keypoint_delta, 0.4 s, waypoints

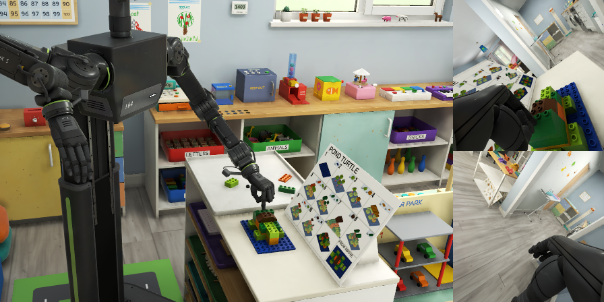R -306 488 994, 0 100 0, 63 0 -78, 81, tips 13 -10 103, 18 89 104, 3 90 105, -11 90 102, -24 88 86. L 166 830 1452, 21 94 -26, -61 33 72, 0, tips 17 -37 68, 14 -41 105, 5 -36 62, -8 -33 56, -19 -32 50. Base. Camera 910, 2 40 92, 100 -5 0

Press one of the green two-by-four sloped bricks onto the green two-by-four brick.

R503500499500500500500500500t500500500 L501507497497501505497502505t500500500i500501500m500500500r500500500l500500500 B500500500
